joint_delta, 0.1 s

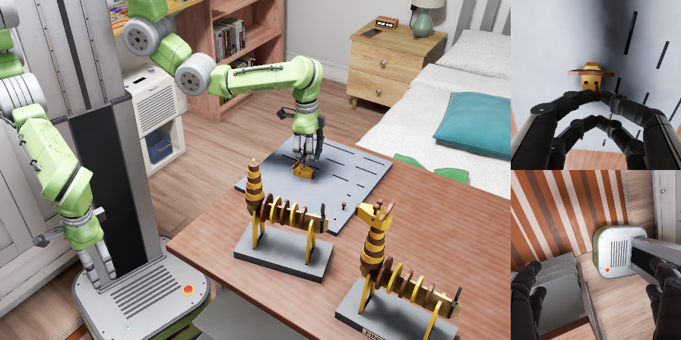R joints 3 -37 96 30 135 127 -49, 388 -194 92, -23 0 -97, -97 1 23, 126, tips 18 -74 147, 18 74 147, -18 74 147, -18 -74 147. L joints 33 -16 57 64 42 -121 -61, 440 448 87, 10 4 -99, -35 94 0, 4, tips 19 11 145, 18 -9 145, -18 -4 146, -18 5 146. Torso joints 798. Base. Camera 1160 -315 855, -62 48 -62, 63 78 -3

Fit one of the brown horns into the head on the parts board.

Rt500500500i500500500m500500500r500500501 L500501486501489520488496t500478488i500531481m500533477r500467477 B500500500
